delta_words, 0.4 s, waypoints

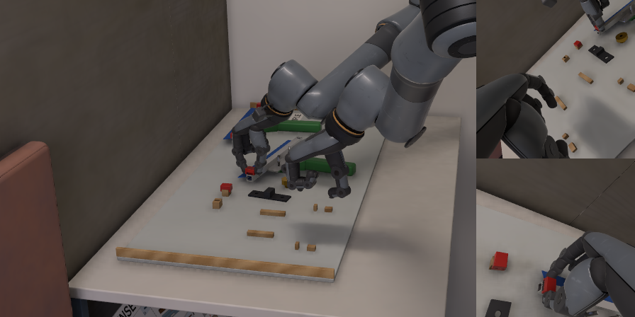R 0 606 1528, 0 100 1, -69 0 72, 7, tips 17 29 123, 25 60 125, 6 45 64, -14 43 56. L 105 549 1237, 1 100 0, 88 -1 -47, 30, tips 18 -15 108, 27 -78 109, 6 -44 75, -13 -40 67. Camera 650, -2 36 93, 100 5 0

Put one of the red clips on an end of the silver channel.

R down 5 tipaway 0 open 1t500499500i500501500m500500500r500500500 L right 0 close 1t500500500i500500500m500500500r500500500
